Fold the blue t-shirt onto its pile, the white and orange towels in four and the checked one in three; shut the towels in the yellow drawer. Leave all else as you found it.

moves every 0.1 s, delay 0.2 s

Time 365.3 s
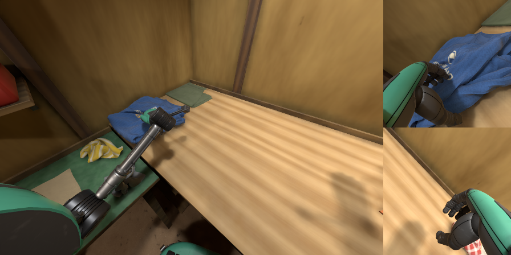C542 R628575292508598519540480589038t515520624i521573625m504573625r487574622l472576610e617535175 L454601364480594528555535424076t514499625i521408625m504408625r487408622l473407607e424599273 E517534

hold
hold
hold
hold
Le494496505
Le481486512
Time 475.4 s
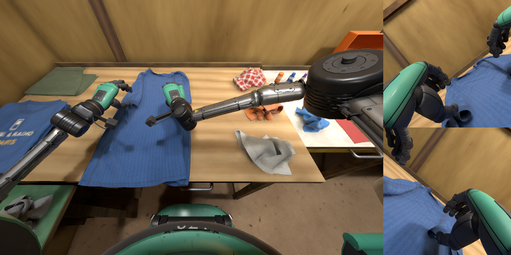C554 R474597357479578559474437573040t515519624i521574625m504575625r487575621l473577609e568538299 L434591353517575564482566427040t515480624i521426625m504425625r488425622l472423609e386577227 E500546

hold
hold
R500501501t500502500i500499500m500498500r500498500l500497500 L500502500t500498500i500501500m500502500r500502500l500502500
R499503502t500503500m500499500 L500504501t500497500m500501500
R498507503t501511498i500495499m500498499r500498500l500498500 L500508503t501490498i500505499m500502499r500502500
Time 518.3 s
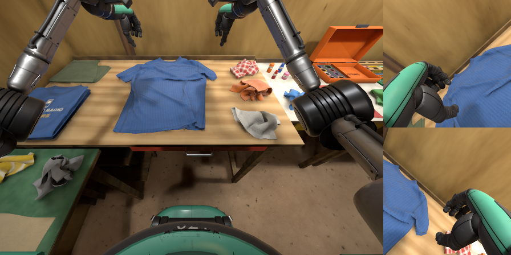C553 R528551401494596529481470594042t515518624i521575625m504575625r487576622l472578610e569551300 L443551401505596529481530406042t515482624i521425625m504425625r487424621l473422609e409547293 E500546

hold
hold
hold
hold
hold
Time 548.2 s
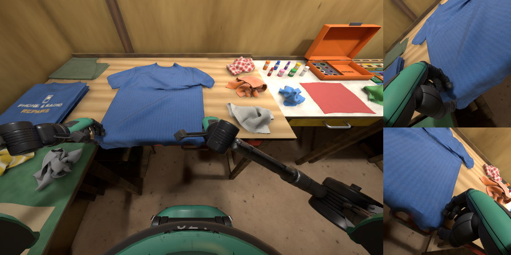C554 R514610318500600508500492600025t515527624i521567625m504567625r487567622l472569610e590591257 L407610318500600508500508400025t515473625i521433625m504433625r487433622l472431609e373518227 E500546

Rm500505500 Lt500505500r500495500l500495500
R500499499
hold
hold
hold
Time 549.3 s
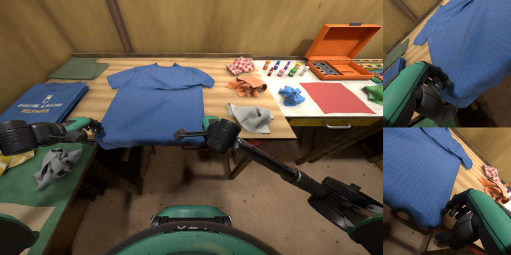C554 R514607317500600509500491600039t515520624i521574625m504574625r487575622l472576610e589591258 L407607317500600508500508400039t515480625i521426625m504426625r487425622l472423609e374515226 E500546

R508480511502499500500 L507482503501503500500
R511480515 L510483504501505500500
R515479519502498500500 L513484505501507500500
R517480521502498500500 L514484505501508500500
R518480523502498500500 L515484505501508500500
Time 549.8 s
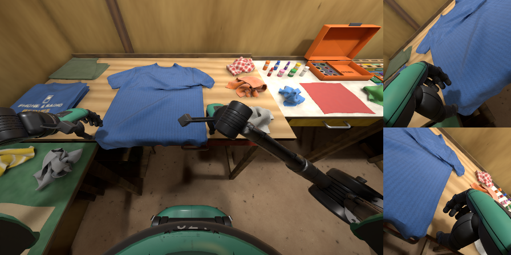C553 R518597323500599511499489599039t515520624i521574625m504574625r487575622l472576610e590587262 L411598319501599510495510401039t515480625i521426625m504426625r487425622l472423609e375510225 E500546

R518480523502498500500 L516485505501508499500
R519479523502499500500 L516485505501507499500
R518479523502499501500 L516485505501507500500
R518480523502498501500 L516485505501508500500
R519480523502498500500 L516485505501508499500
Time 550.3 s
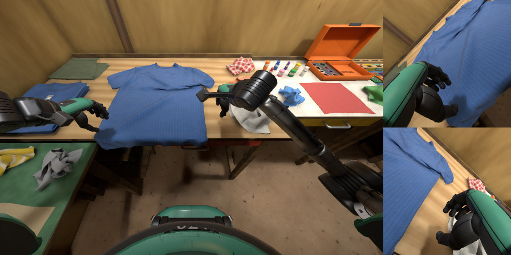C554 R528586336499599515495485599039t515520624i521574625m504574625r487575622l472576610e595582266 L419590322503599512481512403039t515480625i521426625m504426625r487425622l472423609e377505227 E500546

R519480523502498500500e508486507 L516485506501507499500
R518480522502498500500 L516485506501507499500
R517481521502499500500 L514486505501507500500
R515483518502499500500 L512488504501506500500
R511488513502499500500 L509491502501505500500
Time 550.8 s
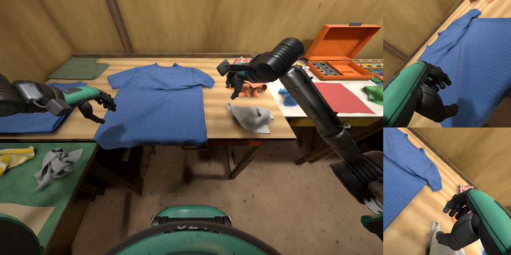C554 R537575348498598518491482598039t515520624i521574625m504574625r487575622l472576610e598575269 L428582325505599513467514407039t515480625i521426625m504426625r487425622l472423609e380500230 E500546

R507492509 L506494501
L503497501500501499500
hold
hold
hold
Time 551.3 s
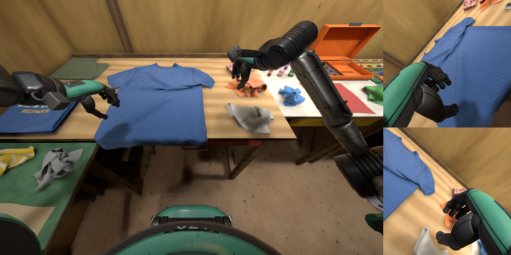C554 R541571354498598520490480598039t515520624i521574625m504574625r487575622l472576610e599572271 L431578326506599514462515409039t515480625i521426625m504426625r487425622l472423609e381497232 E500546

hold
Le492514496
Le486528493
Le485533493
Le488531494
Le490528495
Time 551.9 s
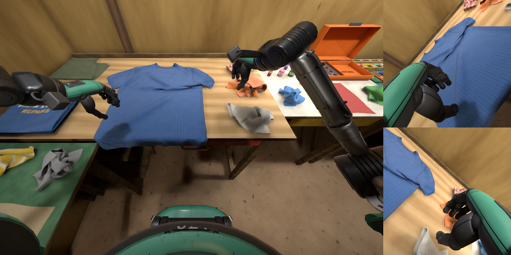C554 R541571354498598520491480598039t515520624i521574625m504574625r487575622l472576610e599572271 L431578326506599514462515409039t515480625i521426625m504426625r487425622l472423609e378503230 E500546

Le492526496
R499500502 L502500503501500501500
R498502505501499500500 L503501508501500500500
R495504510502499500500 L505503516502499500500
R493507514502500500500 L508504523503497499500
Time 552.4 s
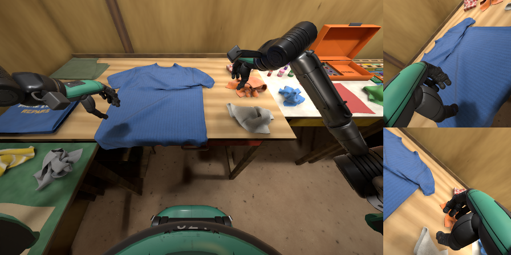C553 R541571354498598520491480598039t515520624i521574625m504574625r487575622l472576610e599573271 L432578327506599514462515409039t515480625i521426625m504426625r487425622l472423609e373517229 E500546

R491508518503500500500 L509505528503496499500
R490508520503499501500 L509505532504496499500
R490509521503499501500 L511505533505496499500
R491509521504499501500 L512505533505496500500
R491509520504499500500 L512505533504496500500
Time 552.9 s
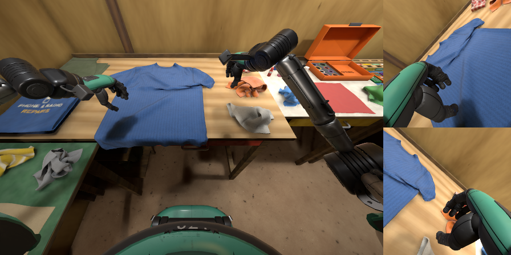C554 R537575362497597524489476597039t515520624i521574625m504574625r487575622l472576610e595574274 L435581339507598519467520408039t515480625i521426625m504426625r487425622l472423609e374548239 E500546

R490509520504500500500 L512505533504496499500
R490509520504500500500 L512505533505496499500
R490509520504499501500 L511506533505496499500
R490508521504499501500 L511505533505497499500
R490509521503500501500 L511505533505496499500
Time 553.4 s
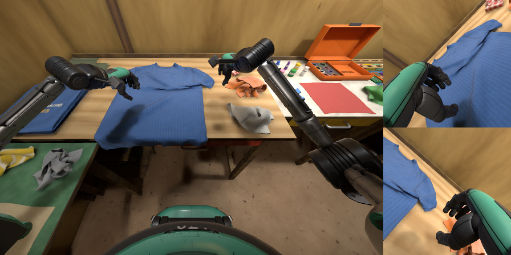C554 R532580373497595530488470595039t515520624i521574625m504574625r487575622l472576610e588575277 L441584357507596526474527407039t515480625i521426625m504425625r487425622l472423609e385566254 E500546

R490509520503500500500 L511505533505496499500
R490509520504499500500 L511506533504496499500
R491509520504499500500 L510505534505496499500
R491509520504499501500 L510505533505496499500
R490508520504499501500 L510505533505496499500
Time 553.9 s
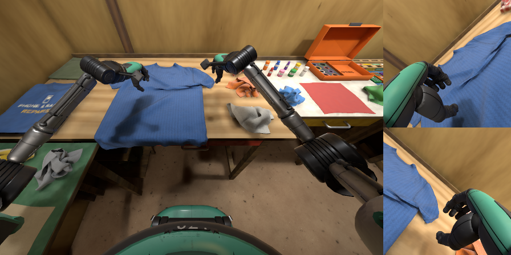C554 R526584385495593535487464593039t515520624i521574625m504574625r487575622l472577610e581576281 L447587376506594533481534408039t515480625i521426625m504425625r487425622l472423609e398573267 E500546

R490509520504500500500 L510505533505496499500
R491508519503500500500 L509505531504496499500
R491507517503499501500 L508505528504496500500
R494505513 L506503521504497500500
R496504508502500500500 L504501514
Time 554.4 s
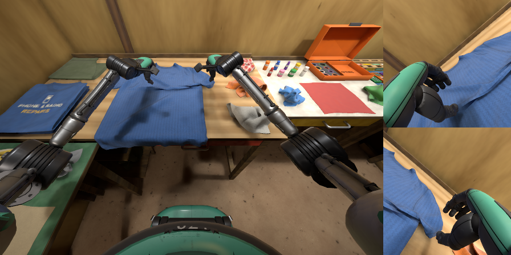C554 R521589396494591541487459590039t515520624i521574625m504574625r487575622l472576610e573575285 L453590393505592540488540409039t515480625i521426625m504425625r487425622l472423609e411575277 E500546

R498501504 L501500507
R499500501
hold
hold
hold
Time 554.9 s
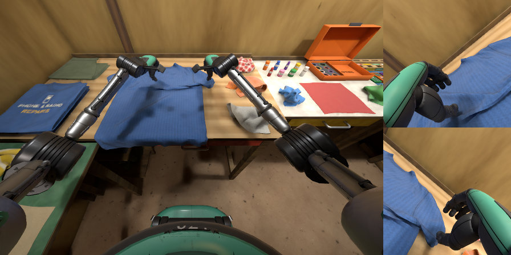C554 R519591401494590543486456589039t515520624i521574625m504574625r487575622l472576610e570574287 L455591400504590543491543410039t515480625i521426625m504425625r487425622l472423609e417574281 E500546

B502501500
B506504500
B512508500
B518511501
B522514501
B526517501
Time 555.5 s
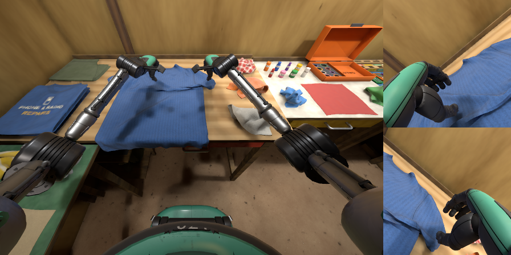C553 R519591401493590543486456589039t515520624i521574625m504574625r487575622l472576610e570574286 L455590401504590543491543410039t515480625i521426625m504425625r487425622l472423609e417574281 E500546

B530519500
B533521501
B535522501
B536523501
B537523501
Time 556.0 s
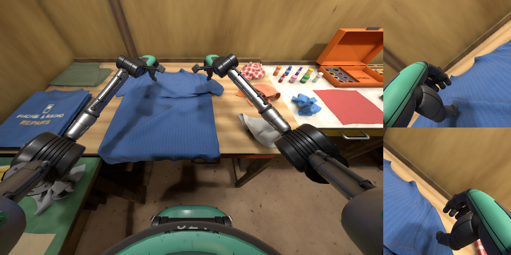C553 R519591401494590543486456589039t515520624i521574625m504574625r487575622l472576610e571574285 L455591400504590543491543410039t515480625i521426625m504425625r487425622l472423609e418574280 E500546

B536523501
B535523501
B533521501
B531519501
B527517500
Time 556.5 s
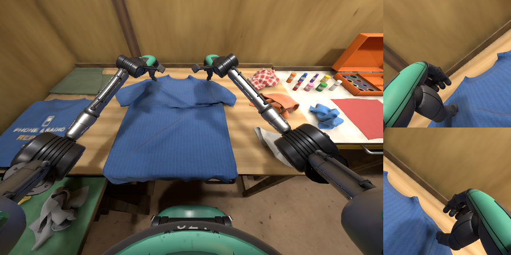C554 R519591400494590543486456589039t515520624i521574625m504574625r487575622l472576610e571574284 L455591400504590543491543410039t515480625i521426625m504425625r487425622l472423609e418574279 E500546

B522515500
B517511500
B513508501
B508505500
hold
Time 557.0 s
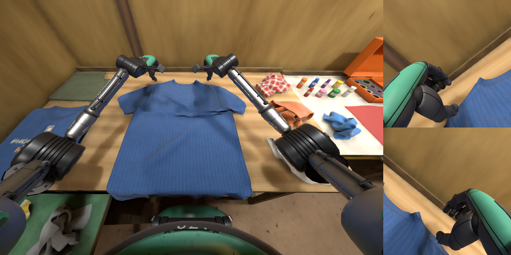C554 R519591400494590543486457589039t515520624i521574625m504574625r487575622l472576610e570574285 L455591400504590543491543410039t515480625i521426625m504425625r487425622l472423609e418574280 E500546

hold
R501498498
hold
hold
hold
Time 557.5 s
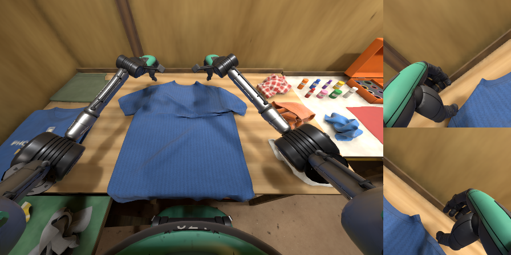C553 R519591401494590543486456589039t515520624i521574625m504574625r487575622l472576610e569574287 L455591400504590543491543410039t515480625i521426625m504425625r487425622l472423609e417574281 E500546

hold
hold
R501502499 L500502500
R502506499 L500506500501500500500
R503511499501500500500 L500511501
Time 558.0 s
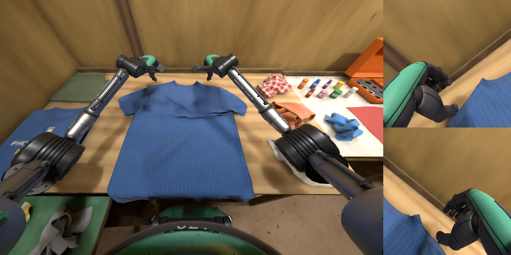C554 R519591401494590543486456589039t515520624i521574625m504574625r487575622l472576610e570574287 L455591400504590543491543410039t515480625i521426625m504425625r487425622l472423609e417574281 E500546

R504515499502500500500 L500515502502500500500
R505519499502500501500 L500519502502500500500
R505521499502501501500 L501521501502500499500
R505521499502501500500 L501521502502500499500
R505520499502500500500 L500521502502501500500
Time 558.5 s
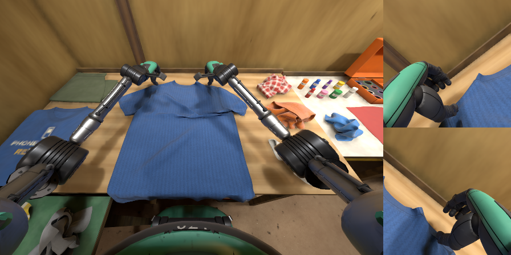C554 R521599400493589545487454588039t515520624i521574625m504574625r487575622l472577610e570577284 L455599401504589545491546411039t515480625i521426625m504425625r487425622l472423609e418577280 E500546

R504517499 L499516501502501500500
R502513499501500500500 L500512500
R500509499 L500509500
R500507499 L500507500
R500504500 L500505500
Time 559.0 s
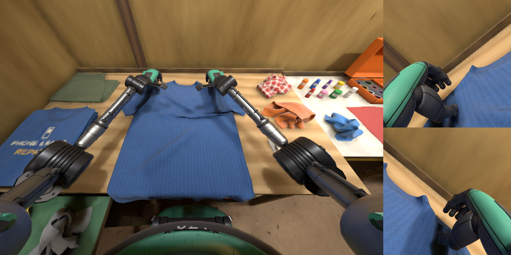C554 R523608400493588548487452587039t515520624i521574625m504574625r487575622l472576610e570580281 L455608402506588548490548413039t515480625i521426625m504425625r487425622l472423609e420580278 E500546

R500503500 L500503500
hold
Rt501498500 Lt501502500
hold
Lt501503500
Rt501497501
R500501502
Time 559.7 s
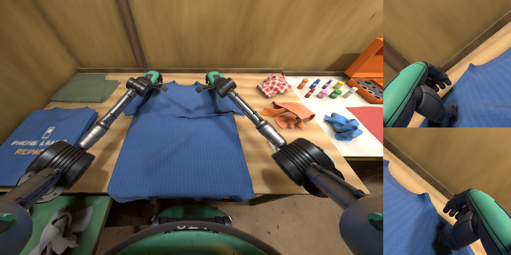C553 R523609400493588548487452587038t515521624i521574625m504574625r487575622l472576610e570581281 L455609402506588548490548413038t515479624i521426625m504425625r487425622l472423609e421580278 E500546

R500501503t501496501 L500502502t501504501
R500502505 L500502504
R501502507501500500500 L499502507501499500500
R501503509 L499503509t501503500
R501503511501500500500 L499503510501500500500
R501503513501500500500 L499503511
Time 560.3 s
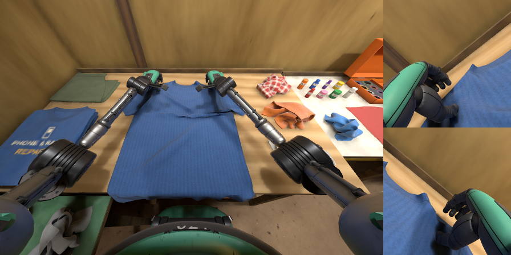C553 R523609402493587548487451586040t516519625i521574625m504574625r487575622l472576610e569580282 L455609404505587548491549413040t515481625i521426625m504425625r487425622l472423609e422580280 E500546

R501503513501500500500t499498500 L499503511501500500500
R501503513501500500500 L499503511501500500500
R501503513 L499503511501500500500t499502501
R502503513501500500500 L499503512502500500500
R501503512502500500500t499498500 L499503512
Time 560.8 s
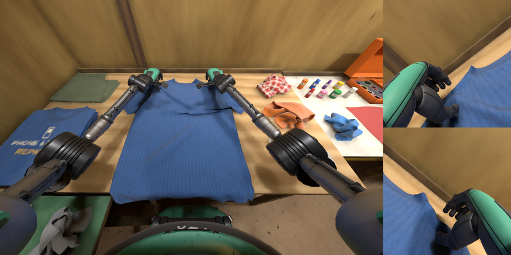C553 R523609408493587550487450586040t516519624i521574625m504574625r487575622l472576610e565577286 L455609410506587550491550414041t516481624i521426625m504425625r487425622l472423609e425577283 E500546

R502503512 L499504511
R501503511501500500500 L498503510501500500500
R501503509501500500500 L498503508t499502500
R501503507 L499504506
R501503505t499498501 L500504504
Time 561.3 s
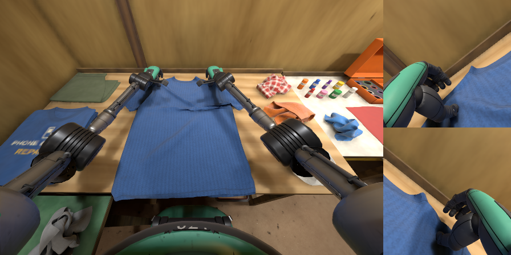C553 R524609414492585551487448585040t515519624i521574625m504574625r487575622l472577610e560572290 L454609415506585552491552415040t515481625i521426625m504425625r487425622l472423609e429573287 E500546

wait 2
Rt499499500
hold
Lt500503500
hold
L499503501
R501501500 L499501501
R501499499t500498500 L499499499t501503500
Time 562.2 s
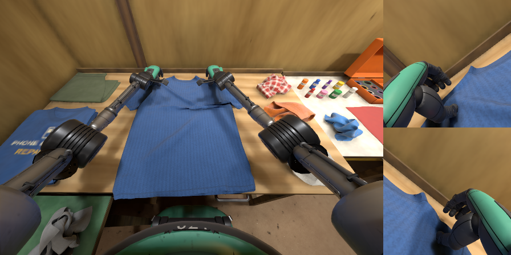C553 R524609415493585552487448584040t515520624i521574625m504574625r487575622l472576610e558570291 L454609416506585552491552415040t515481624i521426625m504425625r487425622l472423609e430571289 E500546

R501493498499500500500 L500493497499500501500
R500486496498500500500 L500487495
R500481494498500500500 L501481493498500500500t500499500
R501480492498500500500t500501500 L502480491497500500500
R503481492498499500500 L504479487497501501500
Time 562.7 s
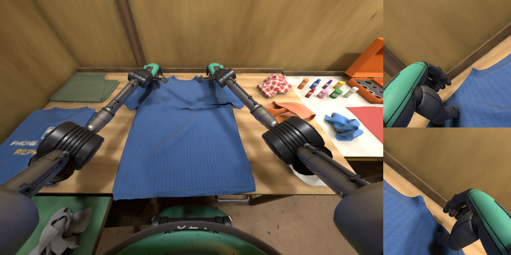C554 R524605414493586550488450585041t515518624i521574625m504574625r487575622l472576610e561571290 L454605414505586551490551414042t515483624i521426625m504425625r487425622l472423609e428572287 E500546

R505484493497498499500e517496500 L507480481496504501500
R508487492497497499500e518494500 L511481475495507501500t500499500e477498492
R510488492497496499500e519495498 L514481470494509502500
R512489491497495500500e518496497 L516481466494511502500
R512490491496494500500 L517483464493511502500
